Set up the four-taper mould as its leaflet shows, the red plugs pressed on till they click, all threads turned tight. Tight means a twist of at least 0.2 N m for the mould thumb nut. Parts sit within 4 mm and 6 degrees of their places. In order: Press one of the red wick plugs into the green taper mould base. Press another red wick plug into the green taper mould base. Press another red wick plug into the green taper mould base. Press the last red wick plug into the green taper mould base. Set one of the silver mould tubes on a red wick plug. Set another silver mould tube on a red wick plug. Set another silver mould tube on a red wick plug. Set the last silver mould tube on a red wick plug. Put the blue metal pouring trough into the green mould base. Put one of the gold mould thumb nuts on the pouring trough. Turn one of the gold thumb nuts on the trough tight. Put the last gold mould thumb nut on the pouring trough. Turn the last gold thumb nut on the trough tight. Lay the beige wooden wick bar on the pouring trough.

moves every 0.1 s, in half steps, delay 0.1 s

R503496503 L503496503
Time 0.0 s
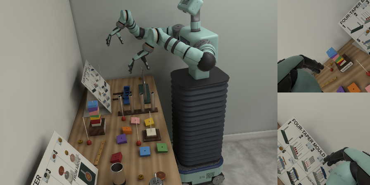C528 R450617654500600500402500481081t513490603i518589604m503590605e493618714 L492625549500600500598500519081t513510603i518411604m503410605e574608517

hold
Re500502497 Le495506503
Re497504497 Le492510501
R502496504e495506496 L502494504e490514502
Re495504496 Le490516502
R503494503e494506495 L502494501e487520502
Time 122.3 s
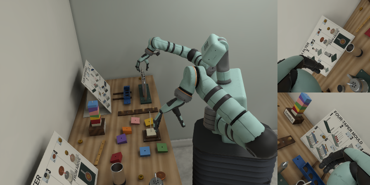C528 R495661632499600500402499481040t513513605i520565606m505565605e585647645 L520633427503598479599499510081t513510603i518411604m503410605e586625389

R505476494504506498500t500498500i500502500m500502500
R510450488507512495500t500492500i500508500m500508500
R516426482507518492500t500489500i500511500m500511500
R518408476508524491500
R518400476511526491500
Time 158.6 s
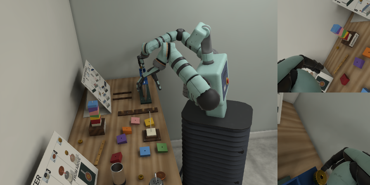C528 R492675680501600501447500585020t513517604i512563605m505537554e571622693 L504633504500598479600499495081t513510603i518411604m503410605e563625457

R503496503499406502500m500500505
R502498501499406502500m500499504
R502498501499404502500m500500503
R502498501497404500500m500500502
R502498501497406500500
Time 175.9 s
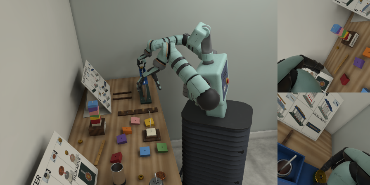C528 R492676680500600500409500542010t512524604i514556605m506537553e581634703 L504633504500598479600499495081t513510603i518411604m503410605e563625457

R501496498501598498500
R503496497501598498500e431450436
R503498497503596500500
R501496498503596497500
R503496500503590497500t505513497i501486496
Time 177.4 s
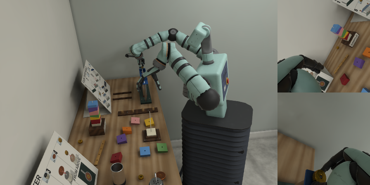C528 R492676680500600500544500590011t514523604i513556605m506537553e553614668 L504633504500598479600499495081t513510603i518411604m503410605e563625457

R503496500500486500500t500499500
R503496500500478500500t500498500i500501500
R503498500500462500500t500498500i500501500
R503498503500444500500t500497500i500502500
R503498503499428502500t500495500i501504500m500499504
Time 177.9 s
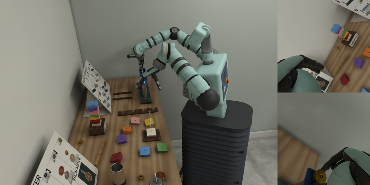C528 R492676680501600500521500598015t514521604i512560605m506537553e556613672 L504633504500598479600499495081t513510603i518411604m503410605e563625457

R504498501499416502500t499496500i500504500m500499506
R504498501500410500500i500502500m500499506
R503496503500406500500m500500505
R503498503499406502500i500499500
R504498501497406500500t500499500m500500502e561536555
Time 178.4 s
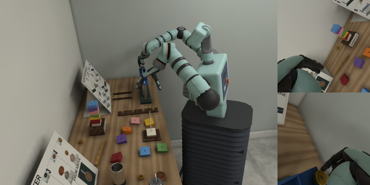C528 R492676680501600501442500581020t513517604i513563605m506536560e570617690 L504633504500598479600499495081t513510603i518411604m503410605e563625457

R503498500497406500500
R502498501499406502500
R503498503499406502500
R503500503497406500500
R503500503497406500500
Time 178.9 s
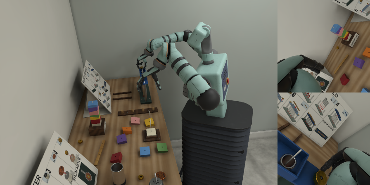C528 R492676680501600501400501505020t513516604i513562605m506536562e584627702 L504633504500598479600499495081t513510603i518411604m503410605e563625457

R502498501497406500500
R500498500497406500500
R501498498498406499500
R501498498498412499500
R501498498497424500500
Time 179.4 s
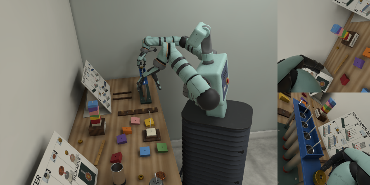C528 R492676680500600501433501426021t513516604i513562605m506536562e579639703 L504633504500598479600499495081t513510603i518411604m503410605e563625457

R503498497498442499500
R503498497500460500500e457518476
R503498500500478500500
R503498500501492498500
hold
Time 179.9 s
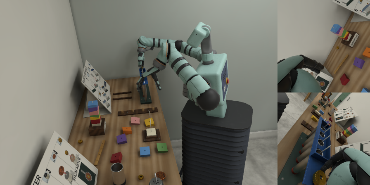C528 R492676680499600500469500405021t513516604i513562605m506536562e568644697 L504633504500598479600499495081t513510603i518411604m503410605e563625457

hold
R503498500
Rt500504500i500495500
hold
Rt500504500i500495500
Rt500503500i500496500
Rt500503500
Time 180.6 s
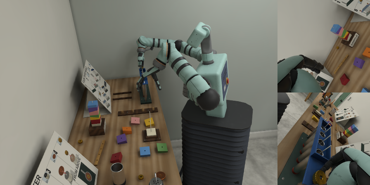C528 R492676680500600500469500405015t513520604i513558605m506536562e567644697 L504633504500598479600499495081t513510603i518411604m503410605e563625457

Rt500501500i500497499
Rt500507499i501491498m500500499
Rt501513497i502486496m500500497
R503498500500502500500t501515496i503485495
R504496501500504500500t501516496i503484495m500500497e502512501
R504496501500512500500i502484495m500500497e506518505
R504498501500522500500
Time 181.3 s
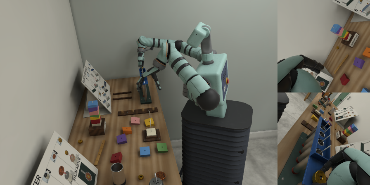C528 R491676680500600500467500406011t513522604i514555605m506536559e568645697 L504633504500598479600499495081t513510603i518411604m503410605e563625457

R504496501499538502500m500500497
R503496500499556502500
R503498500500574500500
R504498501500592500500t503513496i502487496m500501498
R504496501500602500500t503512497i502488497
